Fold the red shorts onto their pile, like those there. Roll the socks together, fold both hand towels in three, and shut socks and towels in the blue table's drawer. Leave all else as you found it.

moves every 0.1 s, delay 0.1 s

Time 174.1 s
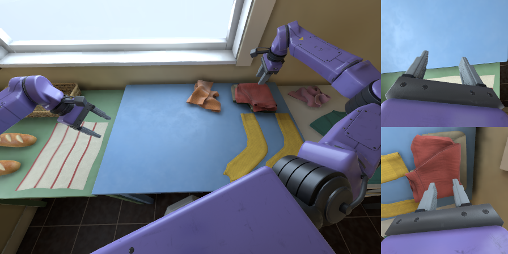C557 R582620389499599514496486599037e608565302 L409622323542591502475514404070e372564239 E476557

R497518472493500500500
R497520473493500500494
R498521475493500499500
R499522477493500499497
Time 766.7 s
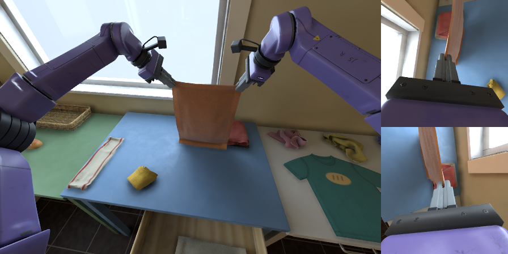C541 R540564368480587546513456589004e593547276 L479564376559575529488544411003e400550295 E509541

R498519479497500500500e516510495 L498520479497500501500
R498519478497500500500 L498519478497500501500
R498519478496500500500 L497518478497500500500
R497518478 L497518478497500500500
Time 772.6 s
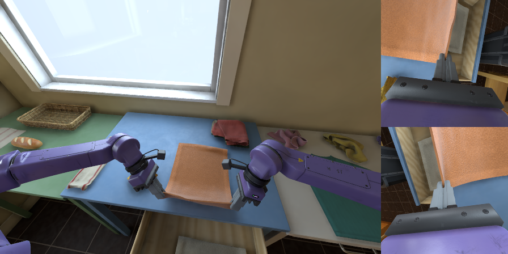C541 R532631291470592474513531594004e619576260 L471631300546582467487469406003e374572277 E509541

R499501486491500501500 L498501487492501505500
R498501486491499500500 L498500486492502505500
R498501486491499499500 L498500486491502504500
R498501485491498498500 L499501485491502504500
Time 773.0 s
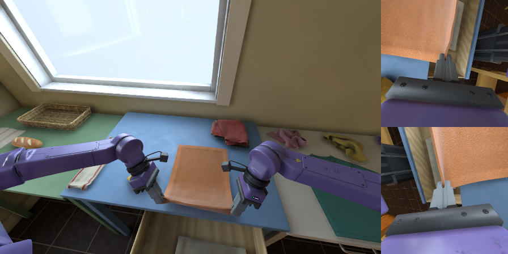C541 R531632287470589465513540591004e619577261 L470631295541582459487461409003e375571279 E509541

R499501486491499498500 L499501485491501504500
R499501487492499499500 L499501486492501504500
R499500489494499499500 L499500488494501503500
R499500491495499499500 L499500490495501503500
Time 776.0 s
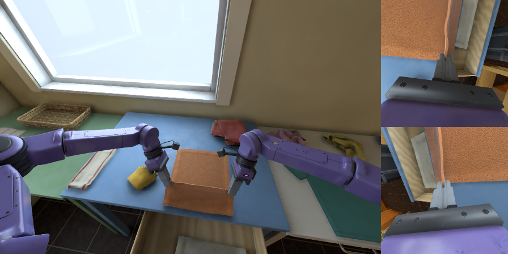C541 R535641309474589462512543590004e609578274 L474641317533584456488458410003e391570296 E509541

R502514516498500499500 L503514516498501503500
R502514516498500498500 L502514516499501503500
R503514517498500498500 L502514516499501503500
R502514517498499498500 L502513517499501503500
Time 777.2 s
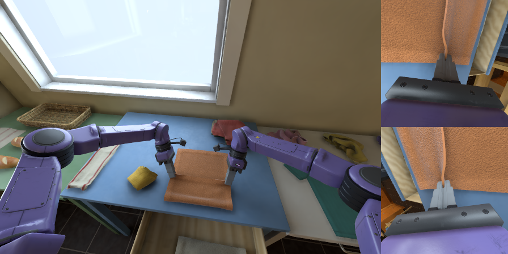C541 R537653324479587455512548587004e595582284 L476653332525583450488452413003e407574306 E509541

R500502503 L500502503
hold
hold
hold
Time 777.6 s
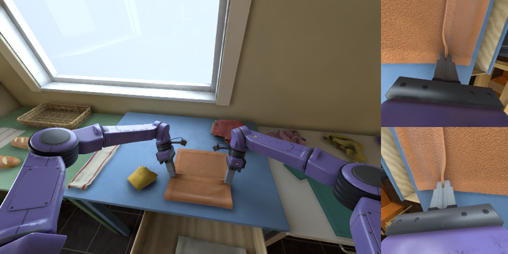C541 R537654325479587455512548587004e594582285 L476654334524583450488452413003e408575307 E509541

R500501502 L500500502
R500501504500500500508 L500501504500500500510
R501500506 L501500506501500501500
R501498508502500499520 L501499508502501502520
R501496511503500498500 L501496511504502503500
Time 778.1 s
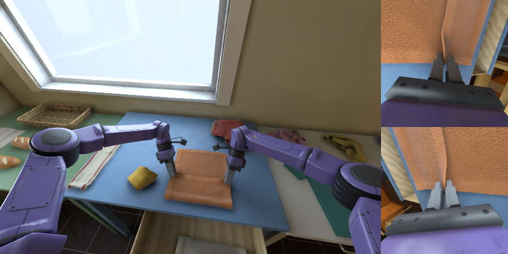C541 R537654327479587455512548587026e593582285 L476654335524583450488452413026e409574307 E509541

R502497514505499497504 L501498514506503504504
R502497519506499497500 L502498519508503505500
R502498522508499496505 L503498522509503506504
R503495524510499495500 L503495524511503507500
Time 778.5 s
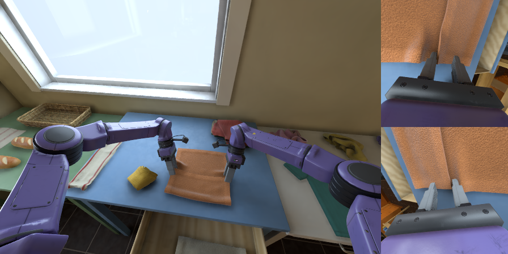C541 R537653330482589458512544589035e592581286 L476653338520587454488456411036e411573308 E509541

R503491527511498494503 L503490527513503507504
R504483530513498494500 L503483531515503507500
R503477533513498494500 L504478533515503506500
R502477530512499495500 L505478529513503506500
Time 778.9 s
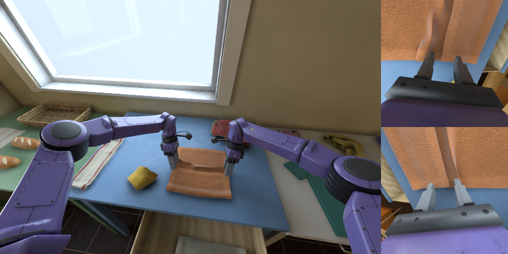C541 R538651338488594468513534593043e589578288 L477651347512593466488467406044e416570309 E509541

R501483524508499496500 L506483523509502505500
R501488523507500496500 L508487522508501505500
R501491526506499496500 L509491524508501505500
R501493532508499495500 L510494529509501506500
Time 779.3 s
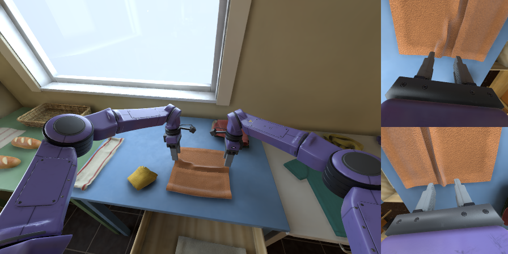C541 R539644348493598479514521597043e584574289 L479644356504597478487479403044e423565310 E509541

R502497534509499495500 L509497532510501505500
R503503533509500496500 L507503533510501504500
R504509531509500498500 L505508531509501501500
R503512525508500499500 L503512525508500500500
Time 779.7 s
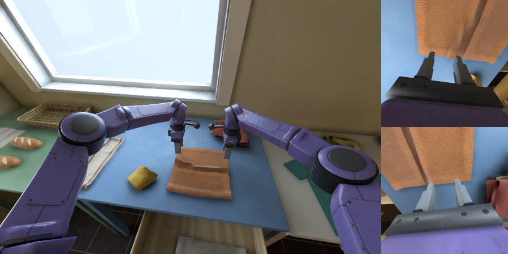C541 R539644359498599488514512598043e577575292 L482644366499599488487488402044e431567311 E509541

R503512519506500499500 L502512519506500499500
R501508511504500499500 L502508511
R501504506 L501504506503500500500
hold
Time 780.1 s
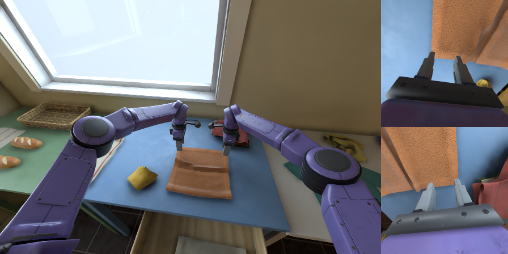C541 R540647364499600494514506599043e575577292 L482647372499600494486494401044e433569312 E509541

hold
hold
hold
R500501501 L500502501
R501503503 L499504502
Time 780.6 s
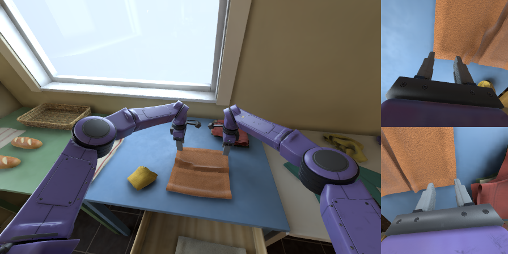C541 R540647365499600495514505599043e575577292 L483647373499600495486495401044e433569312 E509541

R501506506500499500500 L499507504
R502509508 L499510506500499500500
R502512508 L499513506
R502514508500499500500 L499514505
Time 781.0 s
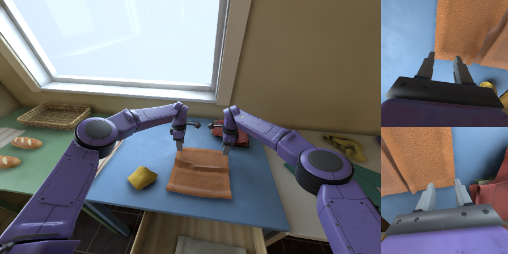C541 R541649367499600495513505599043e572579293 L482649374499600495487495401044e435572312 E509541

R501515506 L500515504500499500500
R501516503 L500515502
R500515502 L500515501
R500515500 L500514500
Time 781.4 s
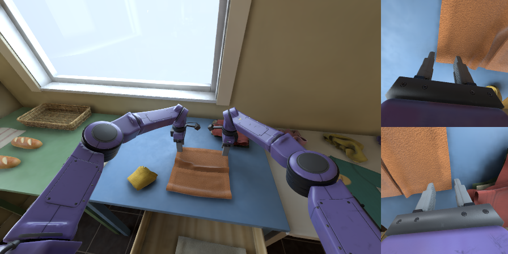C541 R541653368499600494512506599043e569582294 L482654375499600495488495401044e436574312 E509541

R500512500 L500512500
R500509500 L500509500
R500506500
hold
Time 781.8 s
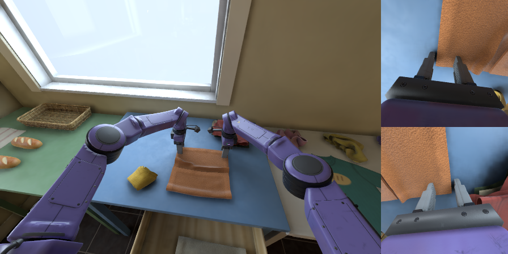C541 R541658369499600495512506599043e567585294 L482658375499600495488495401044e437577313 E509541

hold
R500503499500500500495 L500503499500500500495
R500503498500500500490 L500503497500500500489
R500504496 L500503497
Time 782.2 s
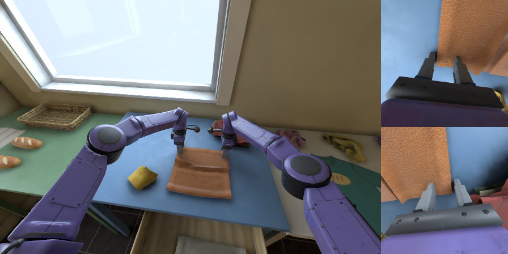C541 R541658369499600495512505599043e568585294 L482658375499600495488495401033e437577313 E509541

R500504496500500500484 L500504496500500500493
R500504495 L499504495
R499504495500500500479 L499504496500500500496
R500504496 L499504495
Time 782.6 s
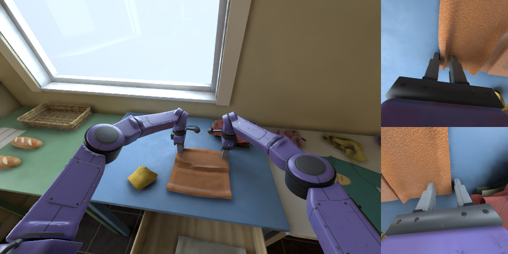C541 R541658367499600494512506599023e570584294 L482658374500600495488495401021e435576313 E509541

R500504497500500500493 L499504496500500500494
R500504496 L499504496
R500505496500500500495 L499504496500500500495
R500505495 L499504496
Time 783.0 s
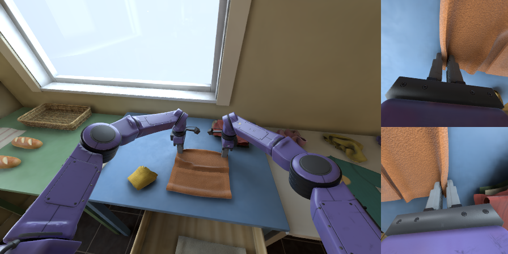C541 R541658366499600495512505599011e572583294 L482657373500600495488495401011e434575313 E509541

R500505496500500500497 L499504496499500500496
R500505495 L499504495
R500505496 L499505495
R500505495 L499505495
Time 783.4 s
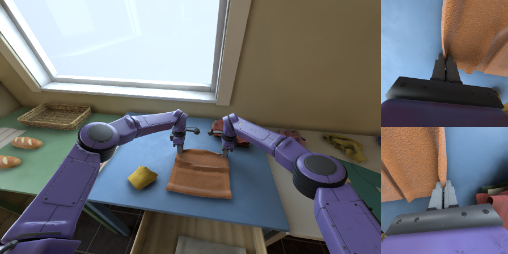C541 R541658365499600495512505599008e574583293 L482657372500600495488495401008e433575313 E509541

R499505495 L500505495
hold
hold
R500505498
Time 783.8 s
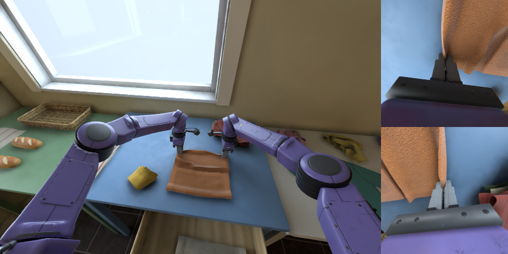C541 R541658364499600496512505599008e575582293 L482657371500600495488495401008e432574313 E509541

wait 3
R500502499 L500502499
R500499499 L500499499
R500494500 L500494499
R500489500499500500500 L500489500499500501500
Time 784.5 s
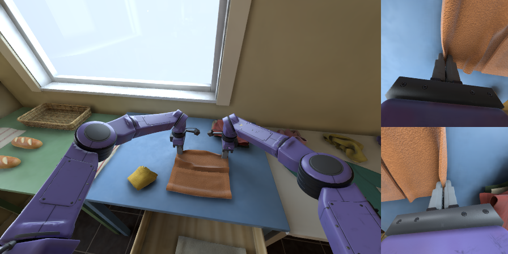C541 R540657363499600495512505599006e576582292 L482657370500600495488495401006e431573312 E509541

R500483501497500500500 L500483501498500501500
R500479501496500500500 L500479501496500501500
R500478501495500501500 L500478501495500500500
R500478501494500501500 L500478501494500500500
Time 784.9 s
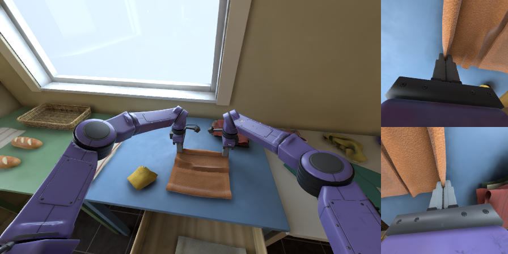C541 R540652363499600492512508599006e575580293 L482652370499600492488492401006e432572312 E509541

R501478501495500501500 L500478501495500500500
R500477500496500500500 L500478500496500501500
R500477498 L500478498
R499478496 L499478496
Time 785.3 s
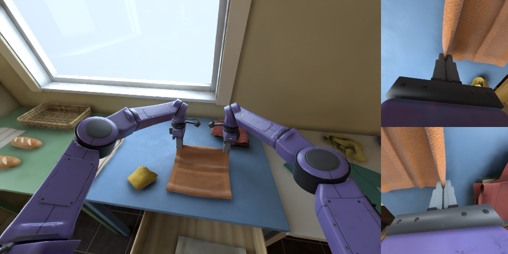C541 R541644363498599487512513598006e571576293 L482644370499599487488487402006e435569312 E509541

R500478495 L499478495
R499480494 L499479494
R499481492501500500500 L499481492501500500500
R498483490503500500500 L499483490503500499500
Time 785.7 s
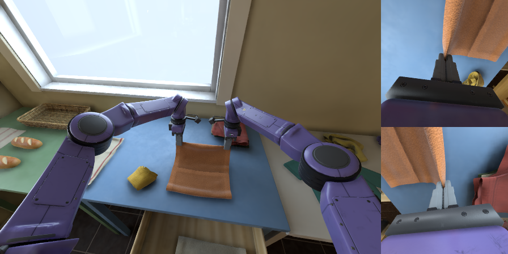C541 R540638362499599487512513598006e574572292 L482638368498599487488487402006e432564311 E509541

R499486488504500500500 L498486488504500499500
R499488487504500500500e525492490 L498488486504500499500
R499491487504500500500 L499491487504500500500
R499493489 L499494489503500500500
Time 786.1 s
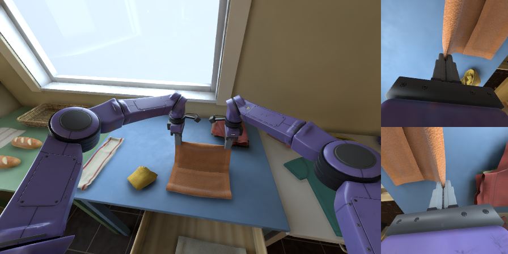C541 R540633358499600491512509599006e581569290 L481633365499600491488491401006e426560309 E509541

R499496493 L500496493
hold
hold
hold
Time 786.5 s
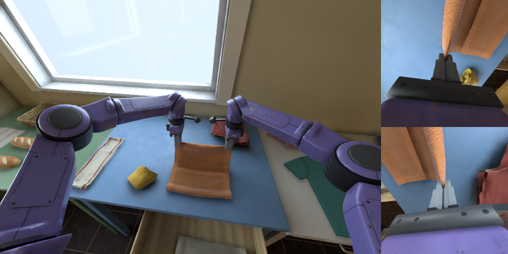C541 R540632356499600493512507599006e584568289 L481632363499600493488493401006e424558308 E509541

hold
R500500497501500500500 L499500497501500500500
R499500494502500499500 L499500494502500500500
R499500490504500499500 L498500490503500499500
R498500486505500499500 L498500486504500499500
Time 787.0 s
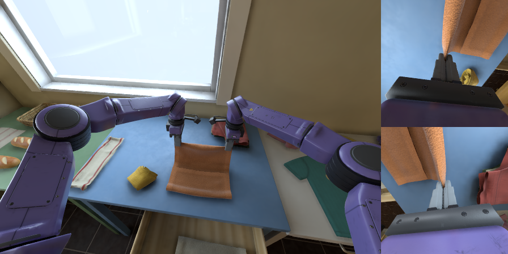C541 R539632355499600494512506599006e585568288 L481632361499600495488495401006e422558308 E509541

R498501482505500500500 L498501483505500499500e483490493
R497501480506500500500 L498501481506500499500
R498502479506500499500 L498502480506500499500
R498502479506500499500 L498502479506500499500
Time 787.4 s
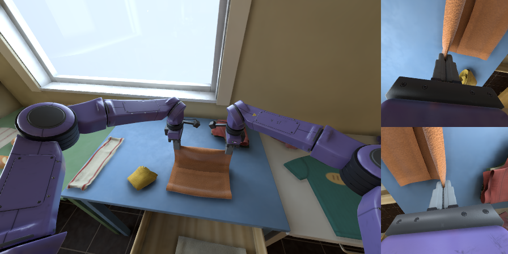C541 R539633349500600501512499599006e592567285 L480633356500600501488501401006e416555305 E509541

R497503479505500499500 L497503479506500499500
R497504479505500500500 L497504479505500500500
R497506479505500500500 L497505480505500500500
R498507480505500499500 L498507480505500500500
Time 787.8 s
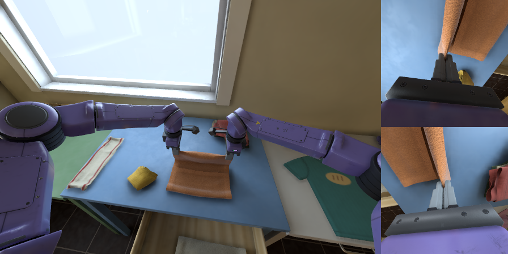C541 R538634343500600507512493599006e598567281 L479634349501600507488507401006e411553303 E509541

R498509480505500499500 L498508481505500499500
R498509480505500499500 L498509480505500499500
R497510480505500500500 L497510481505500499500
R497510480504500500500 L498510481504500500500
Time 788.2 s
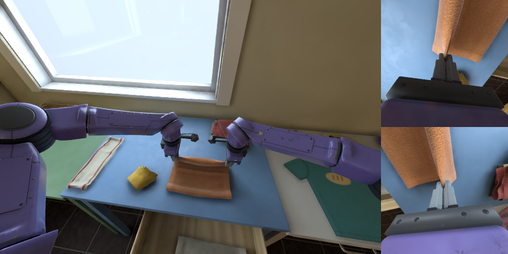C541 R537637336501599513512487598006e602567278 L478637343502599513488513402006e407553301 E509541

R498511480504500500500 L498511481504500500500
R498511481504500499500 L498511481504500500500
R498511481504500499500 L497511481504500499500
R497511481503500499500 L497511481503500499500
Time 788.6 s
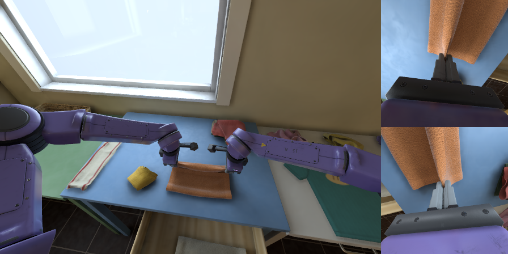C541 R536641330502598517512483598006e604568276 L478640337502599517488517402006e405553300 E509541

R497512481503500500500 L497511482503500499500
R497512481503500500500 L498512482503500500500
R498513481503500500500 L498512482504500500500
R498512481503500500500 L498512482
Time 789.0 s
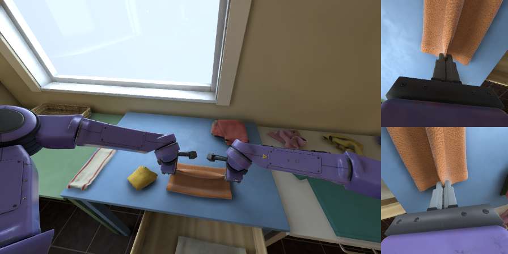C541 R536644324502598521512479597006e606569275 L477644331502598521488521403006e403553299 E509541

R498512481503500499500e506507496 L498512481503500499500
R498512482503500499500 L498512482503500499500
R498511483 L498512483
R498510484502500500500 L498510484502500500500
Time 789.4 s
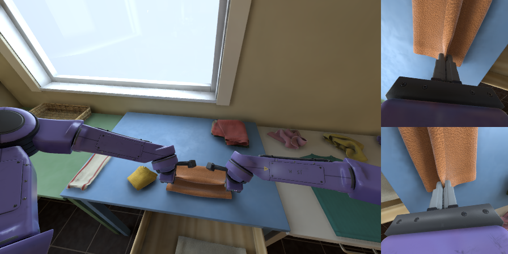C541 R535648318503597524512476596006e608571274 L476648326503597524488524404006e402554299 E509541

R498508486502500500500 L498509487502500500500
R499507490 L499507490
R499504493
L500502497
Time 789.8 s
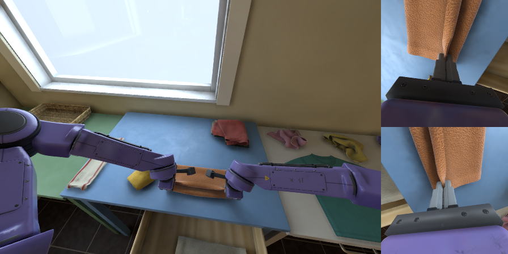C541 R535650315503597526512474596006e608572273 L476650322503597526489526404006e402555299 E509541

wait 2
R500500500
hold
R500500501500500500510 L500499500500500500510
R500499503
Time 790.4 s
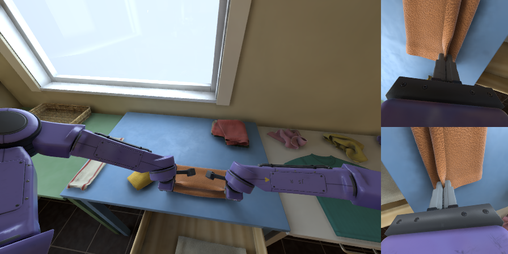C541 R535650314503597525512474596006e608572273 L476650322503597526488526404006e402555299 E509541

R500499503500500500506 L500499499500500500506
R500498501 L499498498
R500498497 L499498495
R500498494499500500500 L499498493499500500500
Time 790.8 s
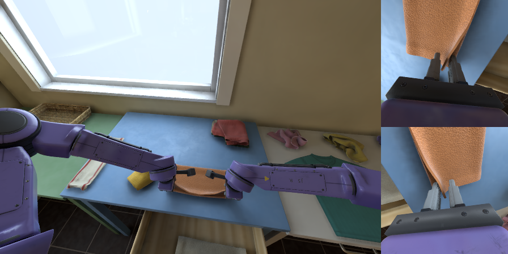C541 R535650315503597525512474596022e608572274 L476650322503597525488526404022e402555299 E509541

R499498491498500500500 L499498491497500501500
R499499488496500501500 L499498488496500501500
R498499485495500501500 L498498486495500501503
R498499483494500501500 L498499483494500501500
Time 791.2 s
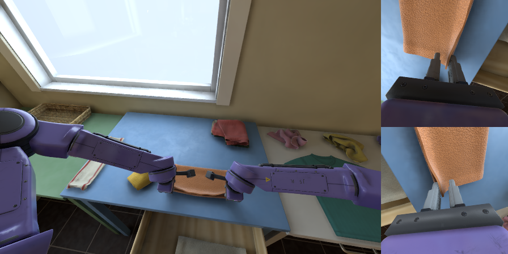C541 R534650313503597524512476596022e609572273 L475649319503597523488524404022e402554299 E509541

R498498482493500501500 L498498482493500501500
R498496481493500501500 L498497481493500501500
R498492482493500501500 L498493482493500500500
R498488484492500501500 L498488484492500500500
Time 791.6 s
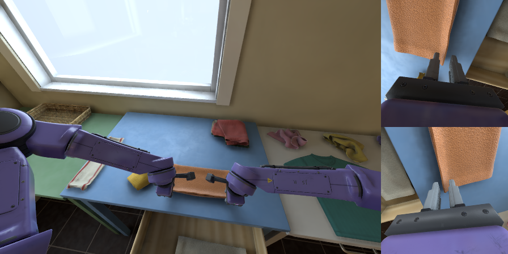C541 R534649306501599516512484598022e610571272 L475649313502599516488516402025e400554298 E509541

R498482488491500501508 L498482487491500501505
R498476491491500501500 L499476491491500501500
R499472496491500501510 L500472496491500501510
R500470500492500501500 L500470500492500501500
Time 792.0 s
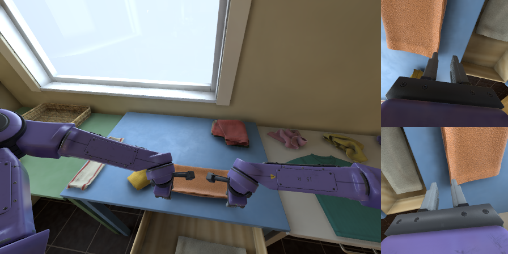C541 R533643303500600507512493599040e610568271 L474643309501600507488507401040e398552296 E509541

R501471504494500501506 L501471504494500501506
R501476506496500500500 L501476505
R501483505 L501483505
R500491503 L500490503
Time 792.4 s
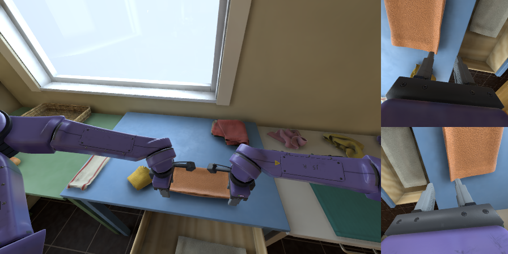C541 R533635303500600501512499599046e610566271 L474635310500600501488501401046e398550294 E509541

L500496502
hold
hold
hold
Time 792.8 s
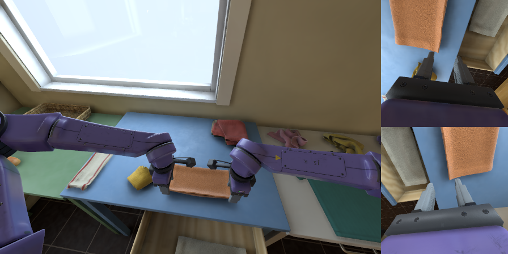C541 R533633304500600500513500599046e609564271 L474633311500600500488500401046e397549293 E509541

R500500500500497500500 L500500500499497500500
R500500501501494501500 L500500501499494500500
R501500501501489501500 L500500501499489499500
R501500502501485501500 L500500502499485499500
R502500503501481501500 L500500503499482499500
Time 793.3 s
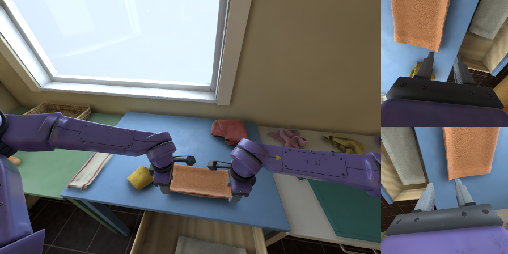C541 R534633304499600501503499600046e610564270 L474633311501600499497499400046e397549294 E509541

R501500504502479501500 L499500504498479499500
R501501504502478501500 L499501505498478499500
R501501505502477502500e504503497 L500501505498477498500
R502501505502477502500 L500502506498477498500
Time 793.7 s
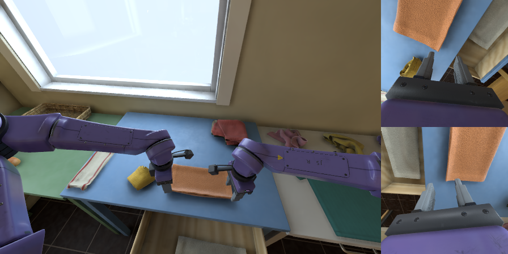C541 R534633306498600502479497598046e610564269 L474633312502600498521497402046e396551294 E509541

R502501507502477502503 L501502507498477498503
R502502507502477501500 L501502508498477499500
R501503508502478501500 L501502508498478499500
R501503508502478501500 L500502508498478499500
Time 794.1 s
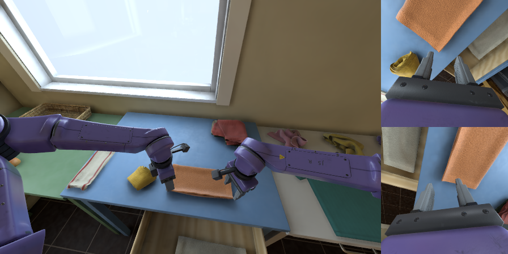C541 R534634308495600503455495589049e611565269 L475634315505600496545494411049e396552294 E509541

R501503508502477502500 L500503509498477498500
R501503509502477502500 L501503509499477498500
R501503510502477502500 L501504510499477499500
R501504510502477501500 L501504510499477499500
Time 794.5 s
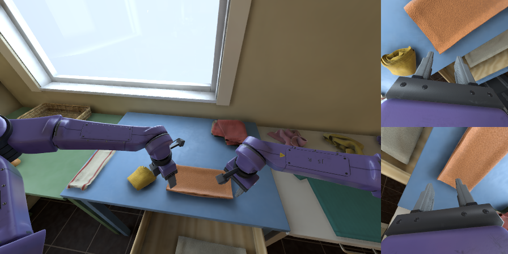C541 R535635310492600504437492577049e611565269 L475634317508600496563492423049e395554294 E509541

R502505510502477501500 L501505511498477499500
R502505511502477501500 L501505511498477498500
R501505511502478501500 L501505512498477498503
R501505511502478502500 L502505512498477498500
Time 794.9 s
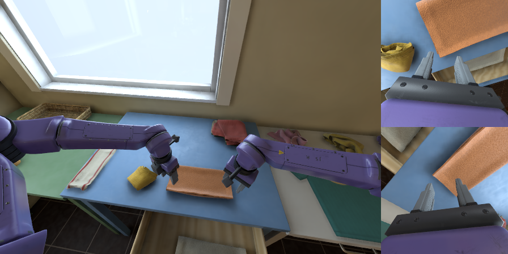C541 R535636314490599504420490559049e611565269 L475636321510599496580490441049e395555295 E509541

R501506511502478502503 L502506512498478499500
R501507511502477502500 L502507512498478499500
R501508512502477501500 L502507513498478499500
R501508512502477501500 L502508513498477499500
